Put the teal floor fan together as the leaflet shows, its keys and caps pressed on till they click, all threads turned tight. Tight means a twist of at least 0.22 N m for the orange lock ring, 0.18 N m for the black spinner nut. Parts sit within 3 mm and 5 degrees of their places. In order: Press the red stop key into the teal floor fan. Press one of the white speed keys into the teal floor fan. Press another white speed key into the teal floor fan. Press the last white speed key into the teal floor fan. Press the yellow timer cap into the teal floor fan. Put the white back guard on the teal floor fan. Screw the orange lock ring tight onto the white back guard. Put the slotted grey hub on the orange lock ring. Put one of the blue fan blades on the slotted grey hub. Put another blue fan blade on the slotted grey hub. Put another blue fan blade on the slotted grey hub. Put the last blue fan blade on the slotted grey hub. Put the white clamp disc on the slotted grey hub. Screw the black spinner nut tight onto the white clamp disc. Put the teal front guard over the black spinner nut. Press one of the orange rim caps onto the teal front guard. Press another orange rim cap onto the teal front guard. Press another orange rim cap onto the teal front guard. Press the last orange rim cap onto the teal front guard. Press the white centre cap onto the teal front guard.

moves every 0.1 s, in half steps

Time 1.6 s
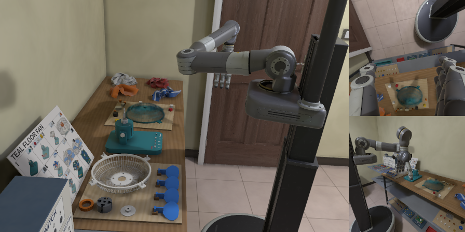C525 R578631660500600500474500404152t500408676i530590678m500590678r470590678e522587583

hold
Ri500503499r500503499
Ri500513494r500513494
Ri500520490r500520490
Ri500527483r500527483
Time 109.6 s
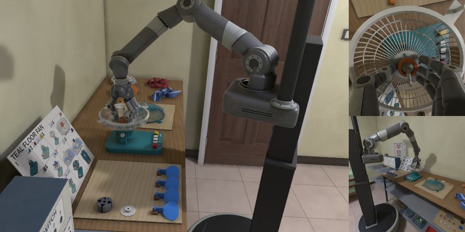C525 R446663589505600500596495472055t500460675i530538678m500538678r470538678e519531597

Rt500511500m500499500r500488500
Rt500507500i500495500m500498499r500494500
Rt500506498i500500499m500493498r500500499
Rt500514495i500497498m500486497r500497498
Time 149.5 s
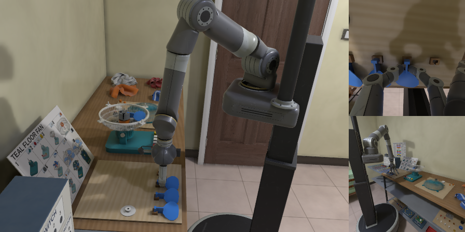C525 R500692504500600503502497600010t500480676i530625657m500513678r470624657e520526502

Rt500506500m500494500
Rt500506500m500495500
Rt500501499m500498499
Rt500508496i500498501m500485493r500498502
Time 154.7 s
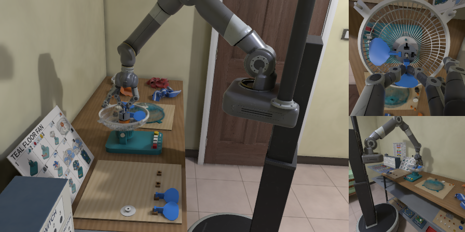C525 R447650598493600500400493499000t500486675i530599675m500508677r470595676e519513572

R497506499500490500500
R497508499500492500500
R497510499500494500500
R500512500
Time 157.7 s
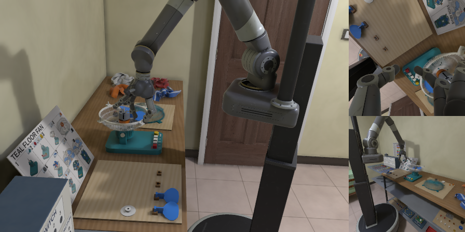C525 R474640540495600503423494564036t500469676i530624658m500529678r470624658e538494533

R548536399499542498500
R547548401499542498500
R543560407499540498500e494532421
R541570413499540498500
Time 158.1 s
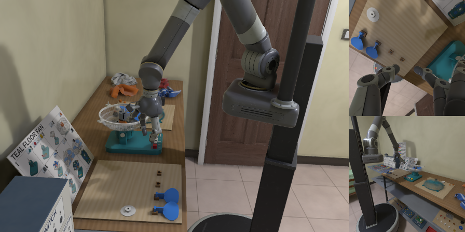C525 R483648520497600504444495583036t500469676i530624658m500529678r470624658e539498516

R538576416498540501500r500501499
R536576417498538501500
R539576418498538501500
R538574421498538501500
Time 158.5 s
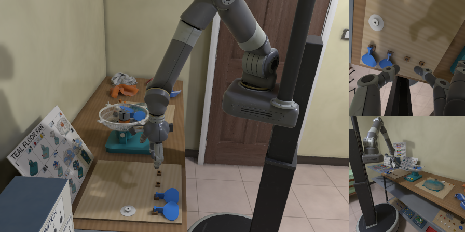C525 R492668499499600504476496597036t500469676i530624658m500529678r470623658e537510499

R533566429498534501500
R528554441498528501500
R522538457498520501500
R513526472498512501500
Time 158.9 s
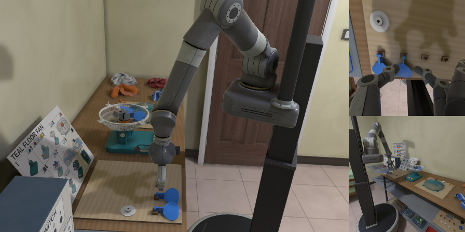C525 R499680486500600504498496600036t500469676i530623658m500529678r470623658e538520487

R507512486498506501500
hold
hold
R500500500
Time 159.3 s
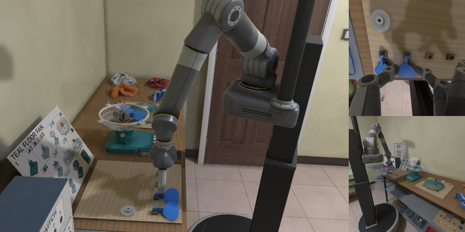C525 R500682484500600503501497600036t500469676i530623658m500529678r470623658e538521486

R500504500t500504500m500497500
R499520503t500505500m500496500
R499536503m500496500
R499540503500502500500t500505500m500496500
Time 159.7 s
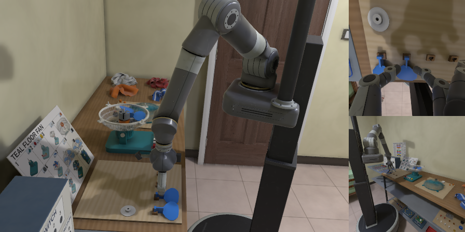C525 R500686484500600504501496600029t500473676i530623658m500525678r470623658e535525485

R500534500t500505500m500496500
R500524500t500505500m500496500
R501514502t500505500m500496500
Rt500505500m500496500
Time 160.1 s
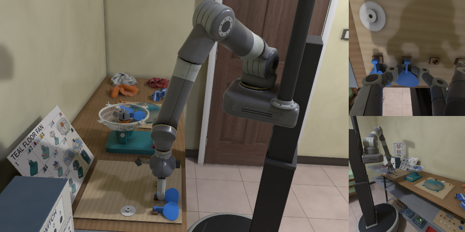C525 R499692484500600504502496600019t500479676i530623658m500521678r470623658e532529485

Rt500505500m500496500
R500500500t500505500m500496500
Rt500505500m500496500
Rt500504500m500496500
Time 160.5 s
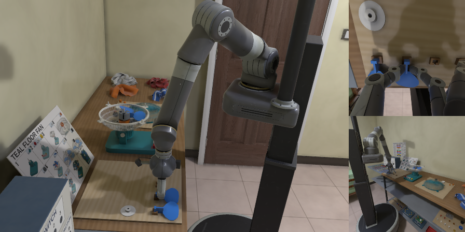C525 R500692484500600503502497600008t500484676i530623658m500516678r470623658e532530485

Rt500504500m500496500
Rt500505500m500496500
Rm500496500
Rt500503499i500501499m500494498r500501499
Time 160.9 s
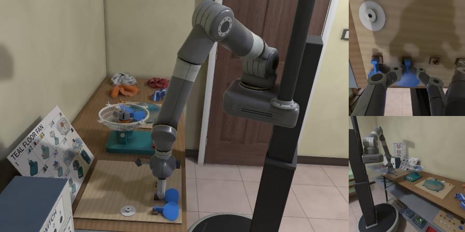C525 R499692484500600503502497600002t500488676i530623658m500513678r470623658e532530485

Rt500512494i500498502m500481491r500498502
R500500500t500520489i500494505m500469482r500494505
Rt500522488i500491507m500466480r500491507
R500498500t500522488i500491507m500466480r500491507
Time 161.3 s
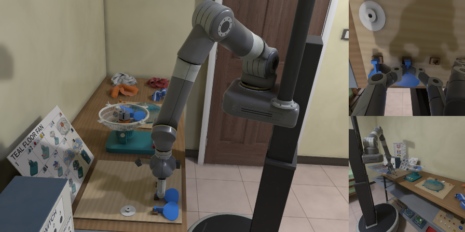C525 R499692484500600503502497600000t500490675i530616664m500511677r470616665e532530485

R500486500i500494504r500494504
R499470503500498500500i500498502r500498502
R494452511500490500500
R486438526500478500500
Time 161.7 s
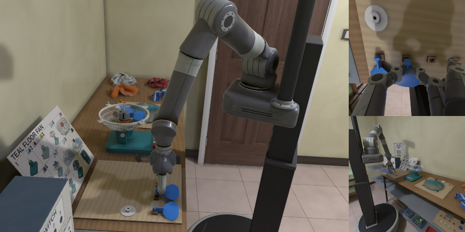C525 R499686485500600503498497600000t500490675i530608670m500511677r470608670e534524487

R470430554502454499500i500499500r500499501
R455428578502432499500i500497502r500496502
R445432591502420499500i500495503r500497502
R445438596504416500500
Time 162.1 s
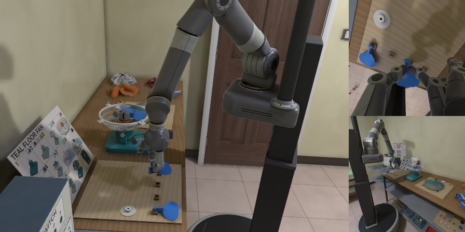C525 R490670500498600503453496588000t500490675i530606671m500511677r470605672e532511503

R445440596504416500500r500497501
R444440594503416501500i500498501r500499501
R444442594501420502500i500498501r500498501
R449444590501424502500
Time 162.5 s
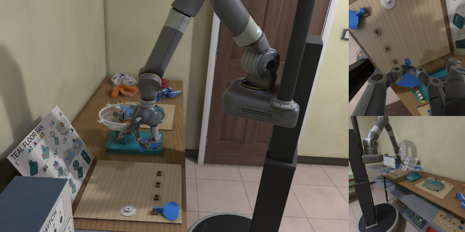C525 R477657522494600503409493541000t500490675i530602673m500511677r470606672e530502525

R451448584502426504500i500498501r500502498
R452450582502428504500
R454450581501430502500
R454450581501430502500
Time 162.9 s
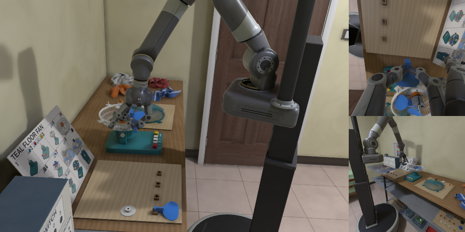C525 R467645540491600499401491486000t500490675i530601674m500511677r470601675e531497547

R452452582499430503500i500498501
R452458582499430503500
R452464582499430503500
R450472583498430501500
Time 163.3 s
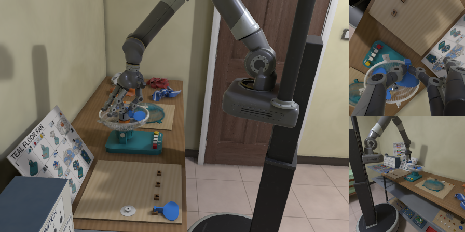C525 R456636558491599494424489436000t500490675i530599675m500511677r470601674e533498566

R449484585498430501500
R448494588499428503500
R445510591497428503500
R445524590496428502500
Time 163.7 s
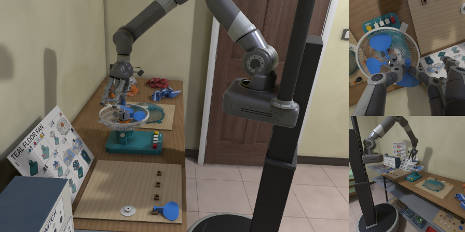C525 R444634578495599488469487406000t500490675i530599675m500511677r470601674e529508584

R457544573498442501500
R472558548499462503500
R486556522501480502500
R495544504
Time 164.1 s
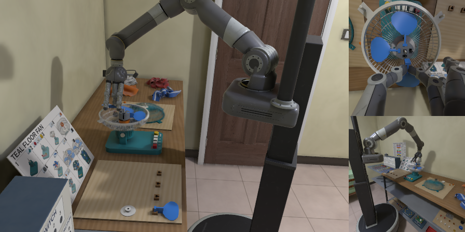C525 R438645589499599485500485401000t500490675i530599675m500511677r470601674e521524593

R499526498
R502510499
hold
hold
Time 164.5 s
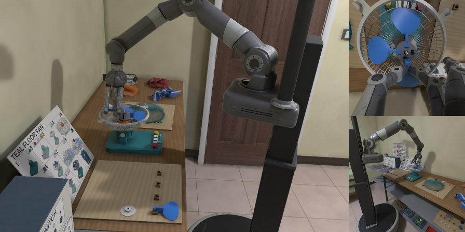C525 R437648589499599486501486401000t500490675i530599675m500511677r470601674e520525593

R503502501501502502500
R505504502503502501500
R503504503
R500504500
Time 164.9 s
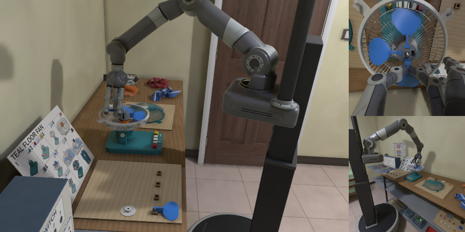C525 R438649590498599487500487401000t500490675i530599675m500511677r470601674e521525593

R500506500
R502508499
R502506499
R500504500
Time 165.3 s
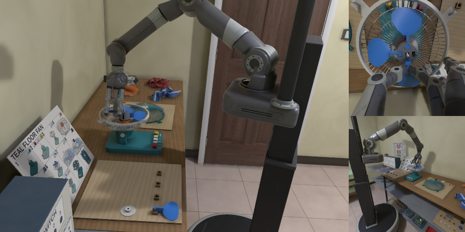C525 R438651590498599487500487401000t500490675i530599675m500511677r470601674e520525593

R500502500
R500502500
hold
hold
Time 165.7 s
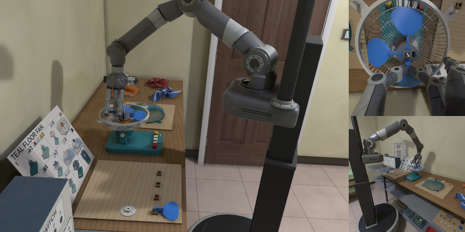C525 R438651590498599487500487401000t500490675i530599675m500511677r470601674e520526593

R500506500
R500512500
R500516500
R500516500
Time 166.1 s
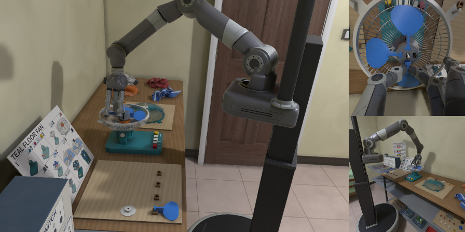C525 R438653590498599487500487401000t500490675i530599675m500511677r470601674e519527594

R500512500
R500508500
hold
hold
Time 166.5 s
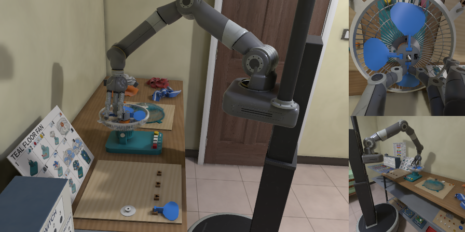C525 R438655590498599487500487401000t500490675i530599675m500511677r470601674e519528594

hold
Rt500511495m500482492r500504498
R500498500t500501500m500499500r500501500
Rt500498500m500501500
R500498500t500497500m500502500
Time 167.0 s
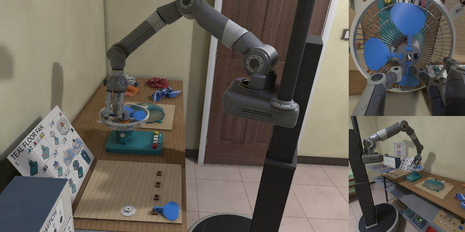C525 R438655590498599487500487401003t500488676i530599675m500513678r470601675e519528594

R500498500t500497499m500503499
R500494500t500491500i500507496m500508500r500508495
R501480497500502500500t500483500i500515491m500516500r500516489
R504466494500506500500i500515490m500512501r500513492
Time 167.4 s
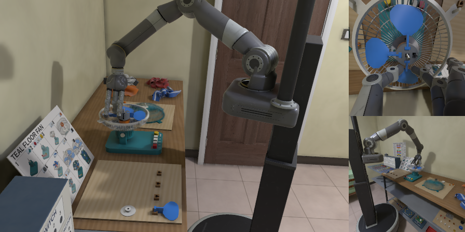C525 R438652589498599487499487401024t500477675i530609669m500524678r470608670e519527593

R515458471500520500500i500513491r500515489
R529460443500538500500i500511491r500508493
R540474415502554499500i500509492r500508493e519430432
R549488400503566497500r500507494e513432410
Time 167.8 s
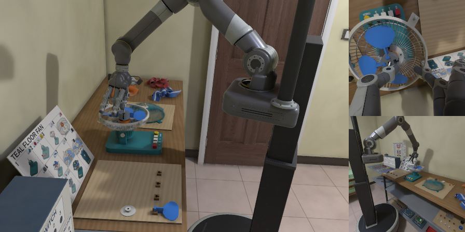C525 R445645575494599489466488407035t500470675i530619662m500528678r470620661e524514584

R551500397501570497500i500503497e511444409
R550510399501570497500i500503497
R549518402501570497500i500506495r500501499
R548522403501570497500i500507494
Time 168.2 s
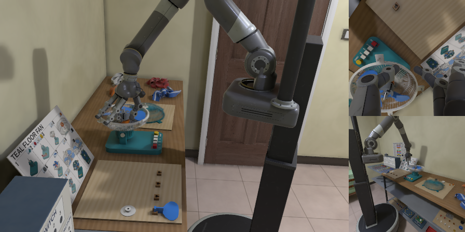C525 R456648553491599494422489438035t500469675i530620661m500528678r470624657e526504564

R548528403501568497500i500508493
R547532406501566497500i500503497
R544534409501566497500
R544534409501566497500
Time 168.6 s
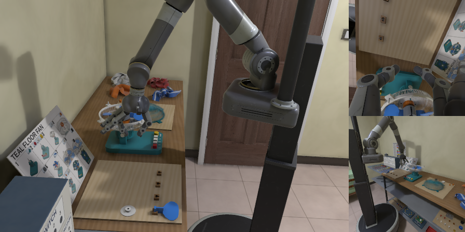C525 R466655532491600500401491486035t500469675i530624657m500528678r470625657e525503541

R544534409499566498500
R547536406499568498500
R548538403499570498500
R550540398499572498500
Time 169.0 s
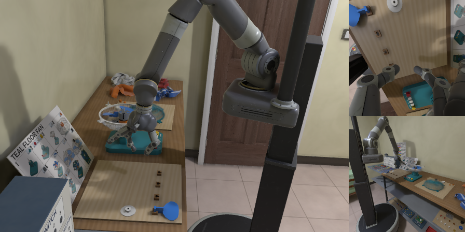C525 R477664511494600503408493539035t500469675i530625657m500528678r470625657e527507518

R551540397499574498500
R551540397499574498500
R550540398497574499500
R549542396497574499500
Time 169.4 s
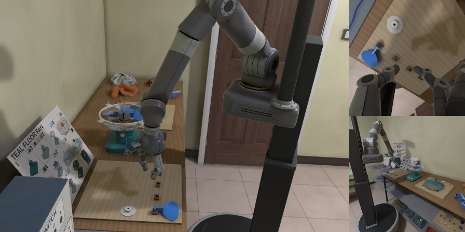C525 R488673488497600505445495584035t500469675i530625657m500528678r470625657e535515494

R550540398497574499500
R547536407498566501500
R539530422498556501500
R529522443496542502500
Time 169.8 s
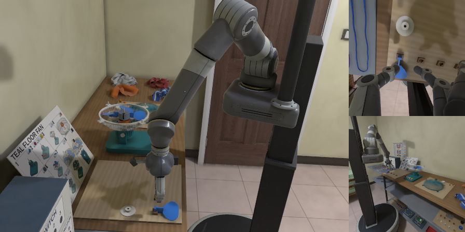C525 R498680468500600504491496599035t500469675i530625657m500528678r470625657e546526476

R519516460498528501500
R509508481498516501500
R504502494
hold
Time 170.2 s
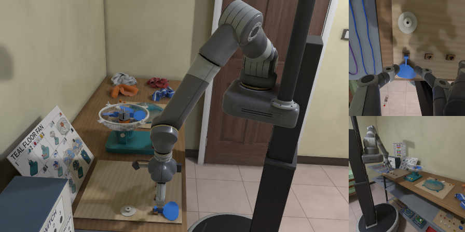C525 R499682464500600503501497600035t500469675i530625657m500528678r470625657e550528473

hold
R499520498t500501501m500497500
R499538498t500504501m500495500
R500540500m500495500
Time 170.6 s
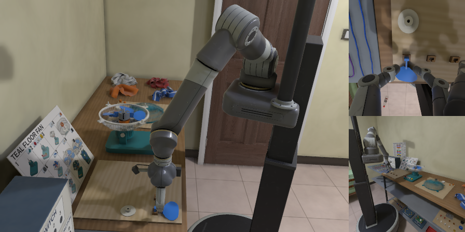C525 R499687464500600504501496600030t500471676i530625657m500525678r470625657e548532472

R500532500499500498500t500505500m500495500
R500522500t500506500m500495500
R501514502t500506500m500495500
R500506500t500506500m500495500
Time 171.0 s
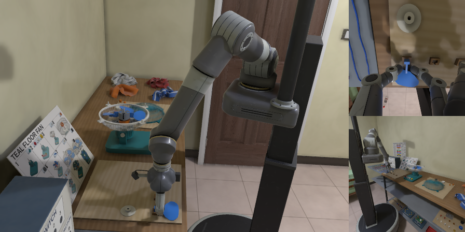C525 R499692464501600503501497600018t500477676i530625657m500519678r470625657e545536471

Rt500506500m500495500
Rt500506500m500495500
Rt500506500m500495500
Rt500506500m500495500
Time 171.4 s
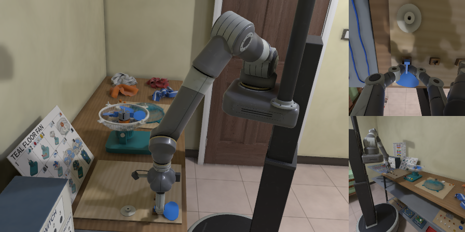C525 R499692464500600503501497600006t500484676i530625657m500513678r470625657e545536471

Rt500506500m500494500
Rt500506500m500494500
Rt500505497i500499501m500492496r500499501
Rt500513493i500494505m500478488r500494505
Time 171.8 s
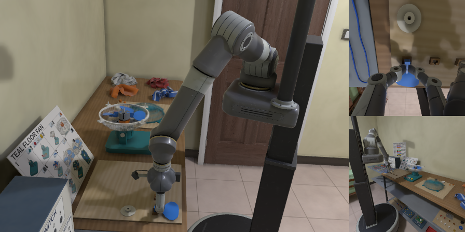C525 R499692464500600503501497600000t500487676i530624657m500511679r470624657e545536471

Rt500521488i500493506m500467479r500493506
Rt500523488i500492506m500465479r500492506
Rt500523488i500492506r500492506
R500498500i500492506r500492506
